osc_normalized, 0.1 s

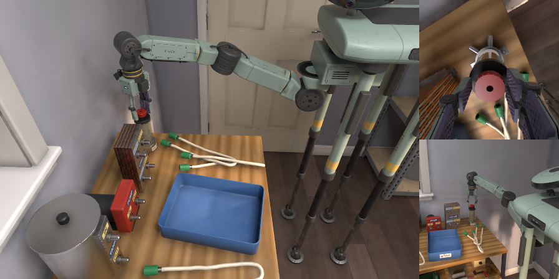R 857 173 179, 0 0 -100, -46 -89 0, 46. Base. Camera 548 996 774, 6 -75 -66, -100 -7 -1

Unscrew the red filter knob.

[0.000, 0.000, -0.006, 0.001, -0.001, -0.357, 0.23, 0.000, 0.000, 0.000]
